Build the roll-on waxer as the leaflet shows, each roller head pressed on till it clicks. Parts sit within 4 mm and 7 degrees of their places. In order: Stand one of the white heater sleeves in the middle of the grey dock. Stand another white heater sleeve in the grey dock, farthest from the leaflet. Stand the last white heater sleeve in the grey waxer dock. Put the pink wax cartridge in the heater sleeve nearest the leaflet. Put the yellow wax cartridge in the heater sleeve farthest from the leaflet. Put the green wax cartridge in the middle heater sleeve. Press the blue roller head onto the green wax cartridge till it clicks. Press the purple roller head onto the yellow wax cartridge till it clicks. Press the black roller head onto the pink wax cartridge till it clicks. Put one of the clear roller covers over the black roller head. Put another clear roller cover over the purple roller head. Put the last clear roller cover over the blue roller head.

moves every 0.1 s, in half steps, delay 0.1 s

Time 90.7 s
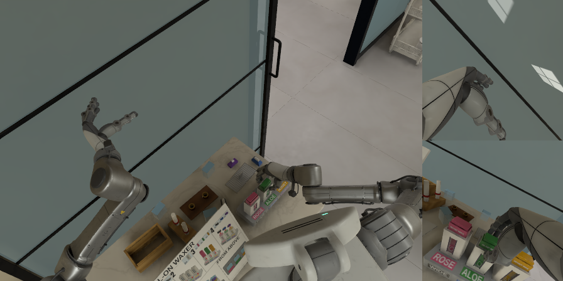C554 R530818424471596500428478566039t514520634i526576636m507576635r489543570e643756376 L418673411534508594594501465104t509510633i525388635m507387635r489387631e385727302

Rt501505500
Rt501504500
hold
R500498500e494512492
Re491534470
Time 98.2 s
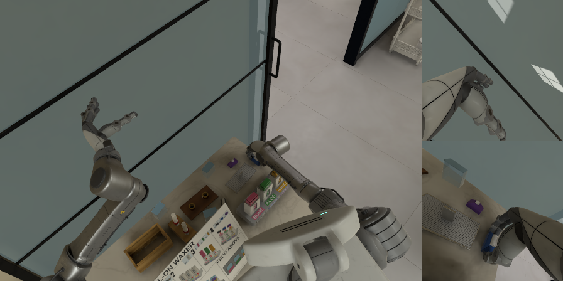C554 R526850473502600498432503573045t513519634i526580635m507581635r489545563e579781379 L418673411534508594594501465104t509510633i525388635m507387635r489387631e385726302

R502430492500478500500t501521496r500501498
R505430485500466500500t501521496e530488518
R505432478500460500500t501521496r500502499
R505432476500458500500t501521496
R504434474498458499500t501521496
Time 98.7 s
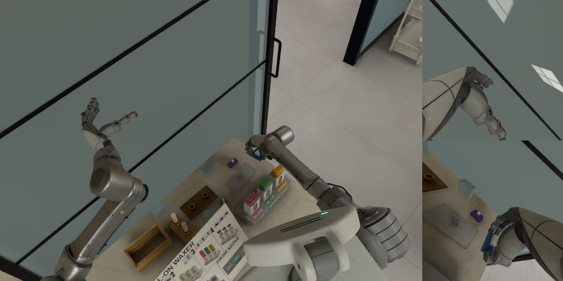C554 R526834470503600499417503556045t513519634i526580635m507581635r489546560e587780381 L418673411534508594594501465104t509510633i525388635m507387635r489387631e385726302

R505434472497460501500t501521496
R505434470497460501500t501521496
R505436470498458499500t501521496
R505436470498458499500t501521496
R504436468497460501500t501521496
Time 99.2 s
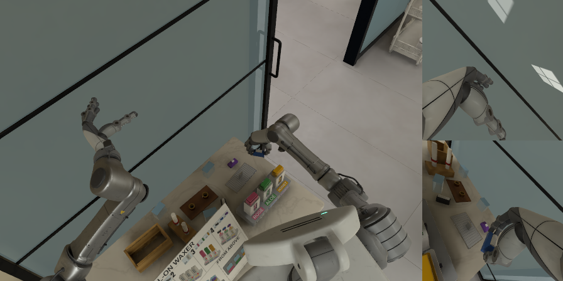C554 R527818463504600501403503522045t513519634i526580635m507581635r489547560e596775386 L418673411534508594594501465104t509510633i525388635m507387635r489387631e385726302

R506440462497460501500t501521496
R505442456500458500500t501521496
R507450450500458500500t501521496
R507460444498460499500t501521496
R507474437498460499500t501521496
